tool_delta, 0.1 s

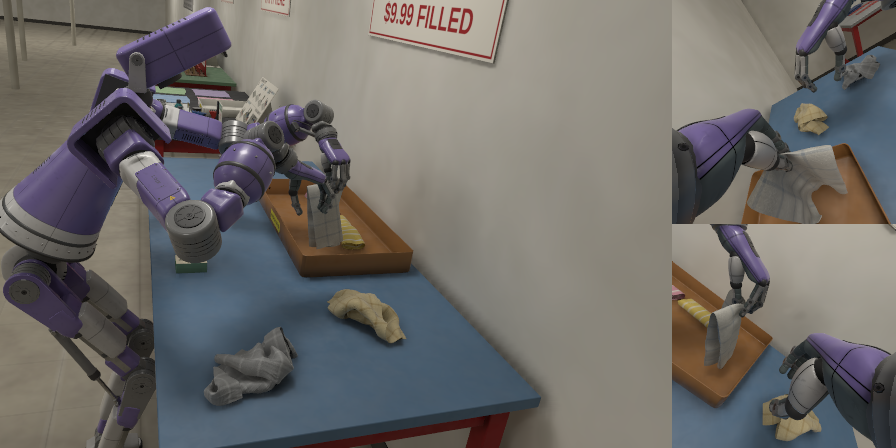R -7 462 1237, 15 99 6, 91 -17 38, 41, tips 15 19 124, 21 75 125, 4 75 125, -12 75 122. L 45 465 1422, 7 99 -10, -56 12 82, 0, tips 14 -43 125, 21 -57 127, 3 -57 126, -13 -48 122. Base. Camera 694, 5 37 93, 99 -12 0

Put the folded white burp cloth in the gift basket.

R500500500500500500499t500500500i500500500m500500500r500500500 L505483509501501509500t503477491i499516494m501508496r500500500 B500500500
